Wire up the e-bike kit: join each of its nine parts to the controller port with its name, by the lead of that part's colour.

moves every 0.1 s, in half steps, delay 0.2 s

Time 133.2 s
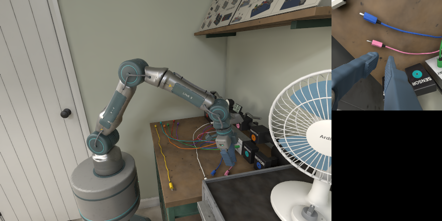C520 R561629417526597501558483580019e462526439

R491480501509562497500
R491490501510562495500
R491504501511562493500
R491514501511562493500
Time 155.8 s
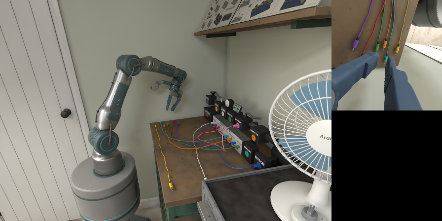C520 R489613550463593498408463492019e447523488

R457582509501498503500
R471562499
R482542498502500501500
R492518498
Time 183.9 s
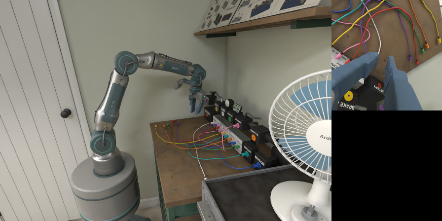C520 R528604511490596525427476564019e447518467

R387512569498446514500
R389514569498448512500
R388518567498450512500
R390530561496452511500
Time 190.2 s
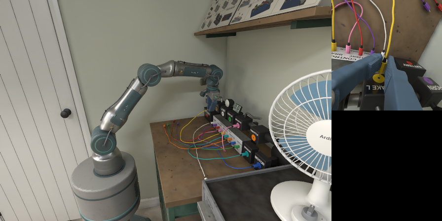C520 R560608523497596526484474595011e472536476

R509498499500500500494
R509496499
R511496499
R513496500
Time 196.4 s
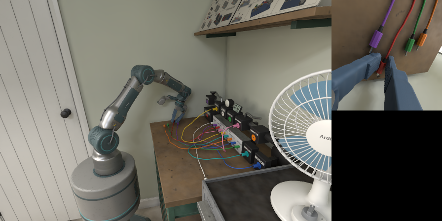C520 R499643560462592501408462496014e461539503

hold
hold
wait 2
R497488497
R497468495
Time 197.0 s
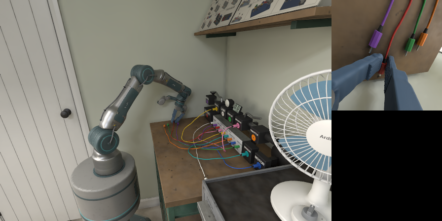C520 R498643561462592502408462497010e461539502

R502434492504508501500
R509410486510516501500
R518390476518526502500
R524384472522536503500
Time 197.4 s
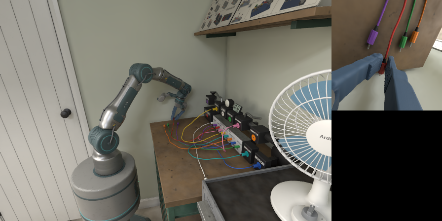C520 R499634560461592505408461499011e459536500

R535382471522546503500
R545392472518552504500
R555418478511558504500
R562448484504562506500
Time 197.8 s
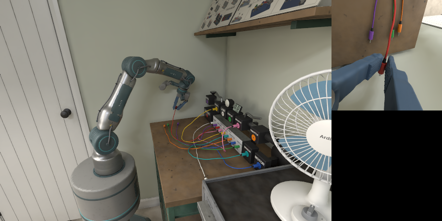C520 R505611555465589529411459520011e453526486

R564476489499560510500
R564492491496558511500
R564500496498556512500
R563500495500556513500
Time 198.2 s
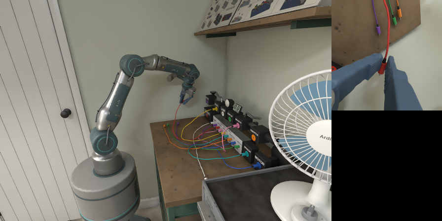C520 R518602552476587543430454554011e452523479

R564506496500556513500
R567514501500554513500
R568540511503548511500
R568568524504542508500
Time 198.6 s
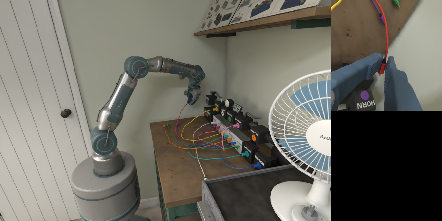C520 R533603551486586550463449577011e457526478

R557592533503526505500
R541598541502510501500
R530592537
R522574528
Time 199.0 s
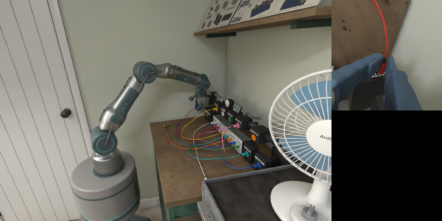C520 R546618557494584553486446583011e467533482

R518550516
R514532509
R508514502
hold
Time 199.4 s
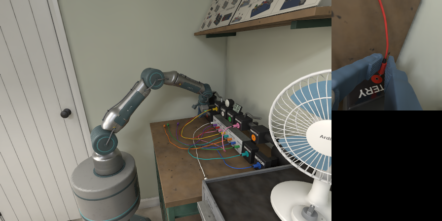C520 R551633562494584554486446583011e475542488

hold
hold
R503496497
R509496499501500498500
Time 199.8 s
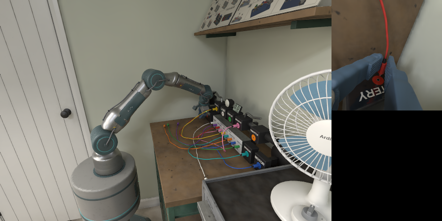C520 R552634563495584554486446583011e476544488

R511496499
R508496501
R509498499
R509498499500500500495
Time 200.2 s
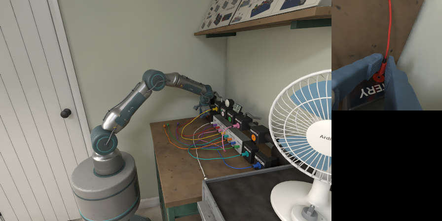C520 R553634563495584554485446583011e477545488

R509496499
R508494501
R510494501
R515494501
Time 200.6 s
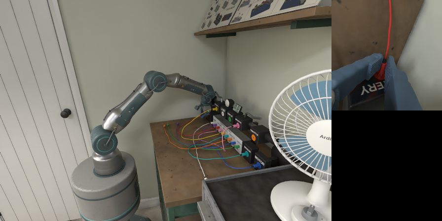C520 R555634563495584553486446583010e478547489

R519494500
R521494500
hold
hold
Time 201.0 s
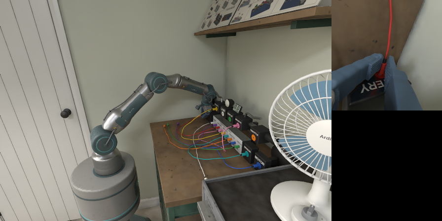C520 R557634563494584553486446583010e480549489

hold
R504496499501500498500
R501496498500500500510
R499496497500500500506
hold
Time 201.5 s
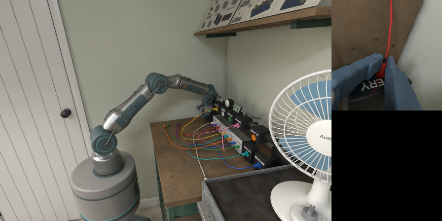C520 R557634564494584553486446583010e481550490

hold
hold
R498496499
R498492499
R499480491
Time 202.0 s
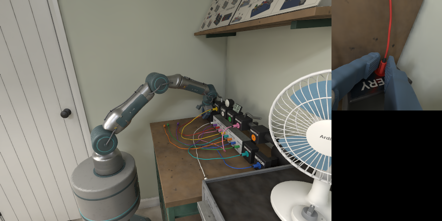C520 R557634564493584553486446583016e480549490

R498464480
R491438470500496500500
R481414467498488499500
R465394472496476499500
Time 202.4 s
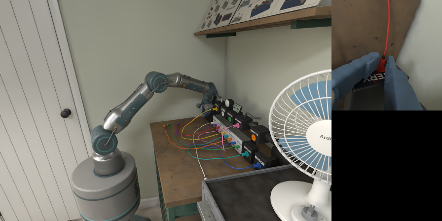C520 R558631562494584553486446583016e479548488

R447390481494462498503
R432412482492448498500
R425442478492438498500
R426476476492434498500
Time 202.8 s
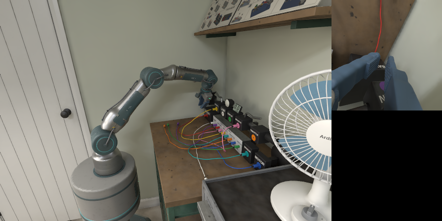C520 R549608557484586549468449580016e474541485

R428496475492432498500
R429512473491432495500
R431520473493432496500
R426534474494434494500
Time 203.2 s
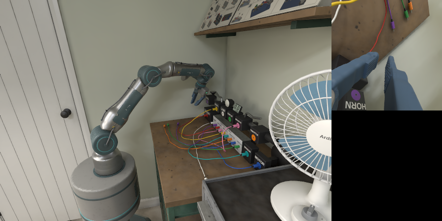C520 R535604552468589533433454558019e471539487

R423550477494436494500
R425572484496448494500
R434592491497462497500
R446592497499480497500
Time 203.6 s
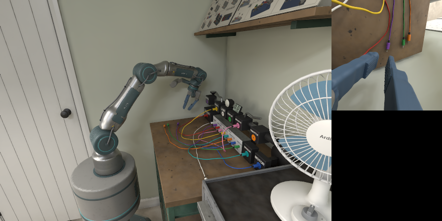C520 R519613547462592513411461523019e465535489

R460578502500492500500
R474554502
R483536501
R490516499
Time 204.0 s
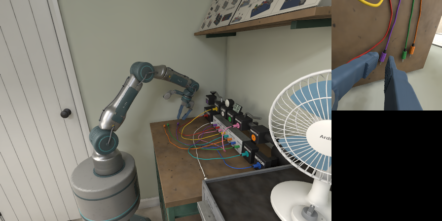C520 R509632547462592507408462511019e462534492

hold
hold
hold
R494510500500506500497
R487524502500512500500
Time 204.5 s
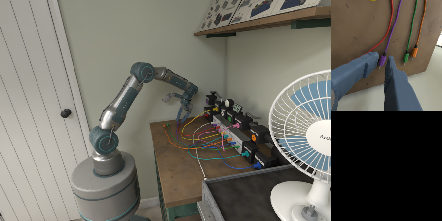C520 R508635547462592507408462511019e462534493

R485530501500510500500
R485528499
R489522501
R494514500
